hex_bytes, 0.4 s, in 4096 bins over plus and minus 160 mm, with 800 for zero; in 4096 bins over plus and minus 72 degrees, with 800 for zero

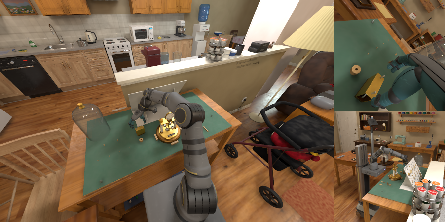R -181 551 463, 0 100 0, -86 0 -51, 68, tips 13 -1 104, 20 79 106, 6 80 105. Base. Camera 659, 0 68 73, 100 0 0

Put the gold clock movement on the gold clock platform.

7FF8079428008008003447FF81880080D7FE8008007F7800800800800
